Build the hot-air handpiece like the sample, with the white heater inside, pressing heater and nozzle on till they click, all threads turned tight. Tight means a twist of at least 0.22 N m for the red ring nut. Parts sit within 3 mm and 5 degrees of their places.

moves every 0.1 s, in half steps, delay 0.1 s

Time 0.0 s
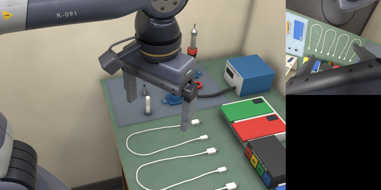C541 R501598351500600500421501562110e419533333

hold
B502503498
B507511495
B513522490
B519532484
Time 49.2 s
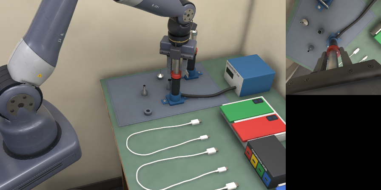C541 R522660463500600500595500468037e463553427

R498498498500500500500
R498498498500510500500
R498498498500520500500
R498498498500516500500
hold
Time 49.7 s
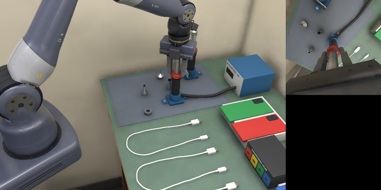C541 R521660463500600500592500461037e463553427

hold
R498498500500504500510
hold
hold
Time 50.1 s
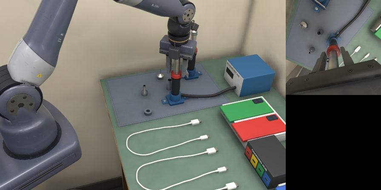C541 R521660463500600500591500459047e463553427

hold
R500486498
R500462498
R500438498
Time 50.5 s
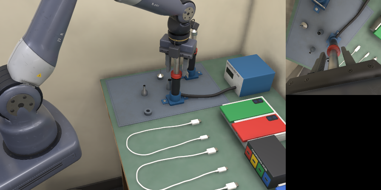C541 R521658463500600500591500459047e462553427

R500420498
R500412500
R496408504
R488428533502500502493
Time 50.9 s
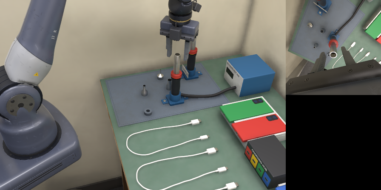C541 R521641463500600500591500458047e457548424

R474460574
R464486604500502500500
R458498612
R463522600
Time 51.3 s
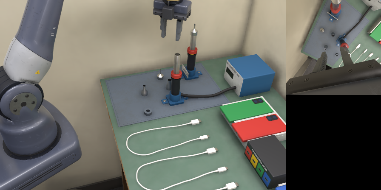C541 R515633481500600500591500458040e453548428

R470560578
R481594549
R489610523
R496614506
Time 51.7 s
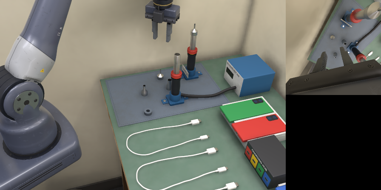C541 R510648496500600500591500458040e455554440

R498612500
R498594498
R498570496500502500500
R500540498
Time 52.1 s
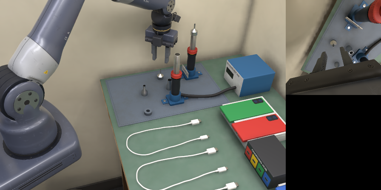C541 R509670496499600500591501458040e461563446

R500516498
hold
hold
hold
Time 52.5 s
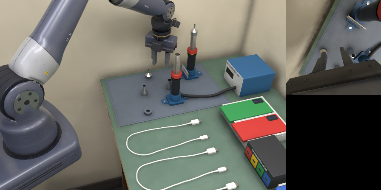C541 R509674496500600500590500457040e463566448

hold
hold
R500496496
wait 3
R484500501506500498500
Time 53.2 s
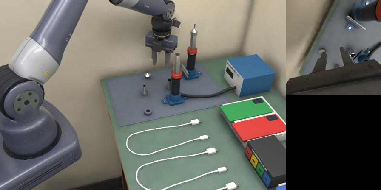C541 R509674496500600500590500457040e463565447

R468500504512500493500
R456498506516500491500
R454498509518502491500
R460500508516502493500
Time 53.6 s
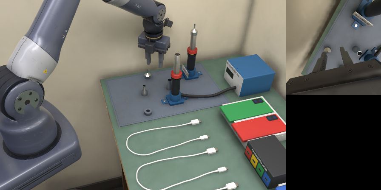C541 R502674498504600509590500457040e458561446

R468500504512500493500
R482500501
R494498498502500500500
R500498498
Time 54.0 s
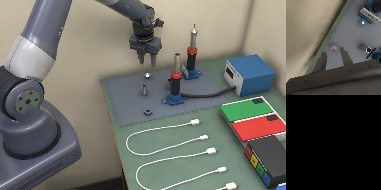C541 R497674499508598516590500456040e454557444

hold
R500502498500500500477
R498518498
R498534498
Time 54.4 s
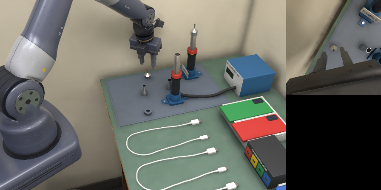C541 R497675499508598516590500456035e454557444

R498538498
R498534498
R500520498
R500506498
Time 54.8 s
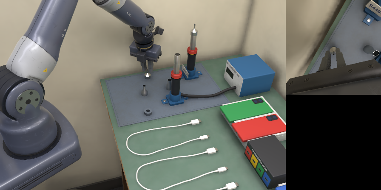C541 R497683499508598516590500456017e457561448

hold
R498498498502500500483
hold
R500498498
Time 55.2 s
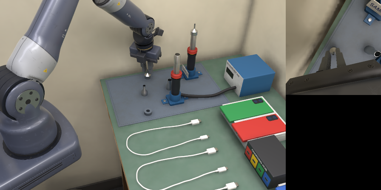C541 R497683499508598517590500456008e457561448

hold
hold
hold
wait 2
R500474498
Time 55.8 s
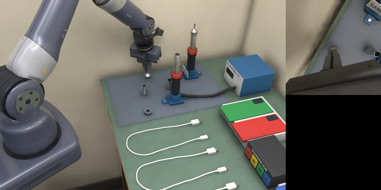C541 R497683499508598517590500456004e457561448

R500446498
R500418496
R502400494
R505386490
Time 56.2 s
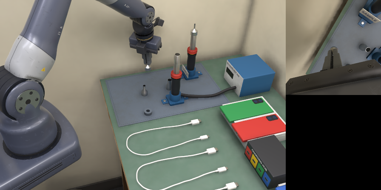C541 R497667498508598517590500456004e452553441

R509382485
R513384479
R519388473
R528396460
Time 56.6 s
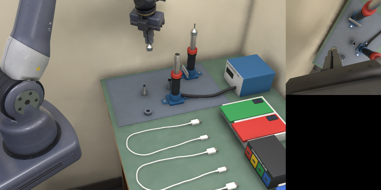C541 R499645495508598517590500456004e446546433

R539408444
R550438423
R559466411
R563488406
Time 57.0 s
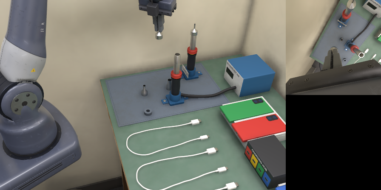C541 R510628479508598517590501456004e444541421

R559496411
R544504431
R530508454
R515506477
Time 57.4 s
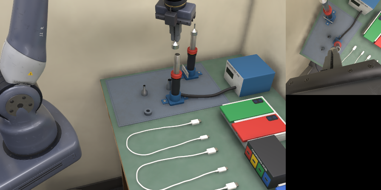C541 R521628464507598517590501456004e448541416

hold
hold
R498498500
hold
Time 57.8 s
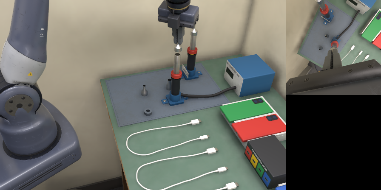C541 R521629463508598516590500456004e448541416

hold
R500502498
R500506498
R498510500
R498510500498500498500
R498510498
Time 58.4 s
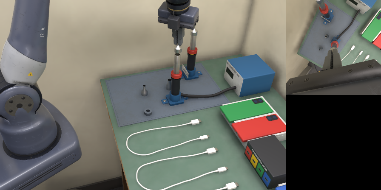C541 R522630463508598516590500456004e448541416

R498510498
R500510498
R500510498
R500510498
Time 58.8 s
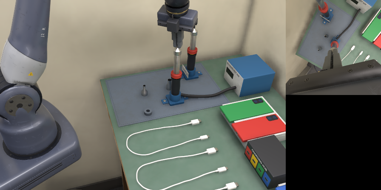C541 R521633463508598515590499456004e449542417

R500510498
R498512498
R498514498
R500516498
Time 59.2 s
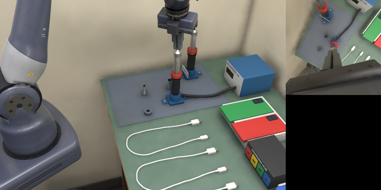C541 R521634463509598516590499456004e449542417

R500518498
R500522498
R500522498
R498522498
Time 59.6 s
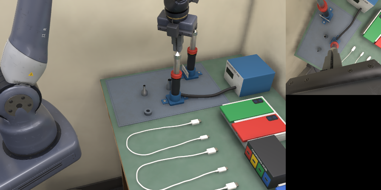C541 R521636463509598516590499456004e450542417

R498526498
R500532498
R500534498
R502500500500500500500
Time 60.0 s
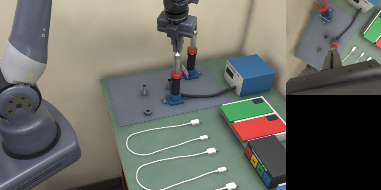C541 R521637464509598517590499456004e450543418

R500500500
hold
hold
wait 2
R500498498498500502500
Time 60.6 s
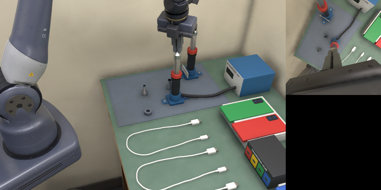C541 R521637464509598517590499456004e450542417

hold
R500496498
hold
hold
R498496498500500498510
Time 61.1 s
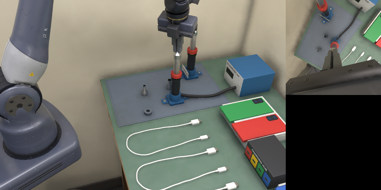C541 R522637464508598516590500457004e450543418

hold
hold
R500500498
R500490498
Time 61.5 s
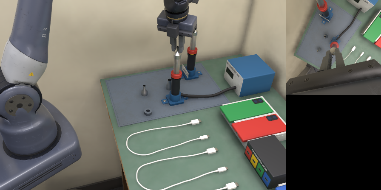C541 R521636463509598516590499457014e450542417

R500470498
R494450496498486502500
R488436493492462504500
R469436482486440505540
